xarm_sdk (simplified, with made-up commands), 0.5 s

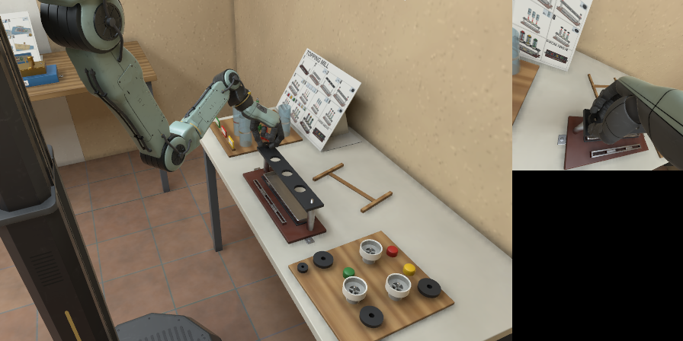R 576 264 135, 0 0 -100, 87 -49 0, 19, tips 18 35 148, 32 72 149, 9 74 149, -14 52 67. Base. Camera 54 -868 898, 32 75 -58, 92 -40 -2
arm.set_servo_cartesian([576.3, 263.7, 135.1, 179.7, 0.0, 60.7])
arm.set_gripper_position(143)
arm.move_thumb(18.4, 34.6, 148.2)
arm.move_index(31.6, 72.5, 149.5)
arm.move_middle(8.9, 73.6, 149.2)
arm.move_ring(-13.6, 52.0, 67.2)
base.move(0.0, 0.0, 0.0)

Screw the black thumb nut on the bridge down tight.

arm.set_servo_cartesian([576.1, 262.6, 135.6, 179.9, 0.2, 60.3])
arm.set_gripper_position(172)
arm.move_thumb(16.2, 32.2, 147.8)
arm.move_index(32.2, 75.4, 149.7)
arm.move_middle(9.1, 76.1, 148.9)
arm.move_ring(-13.6, 52.1, 67.2)
